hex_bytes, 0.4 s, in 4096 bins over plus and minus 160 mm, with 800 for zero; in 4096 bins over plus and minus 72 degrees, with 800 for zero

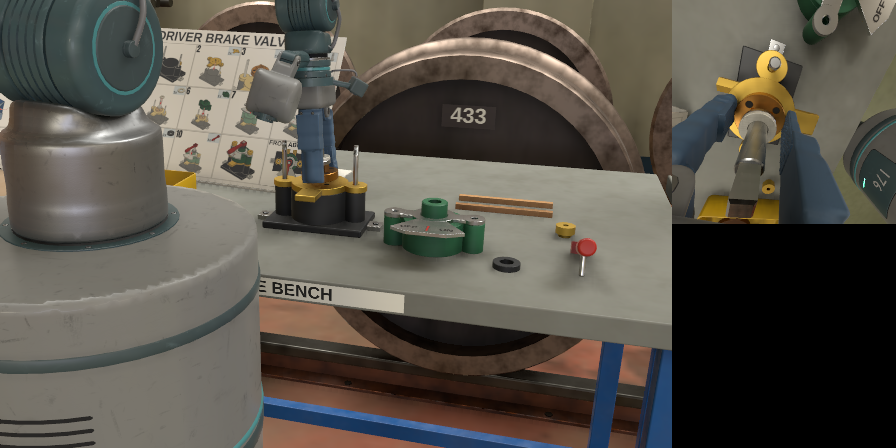R -31 313 1106, 5 99 -13, -27 -11 -96, 57. Camera 1251, 0 33 94, 100 -1 0

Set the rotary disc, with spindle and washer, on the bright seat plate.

7F47F082F8117FD7FF847
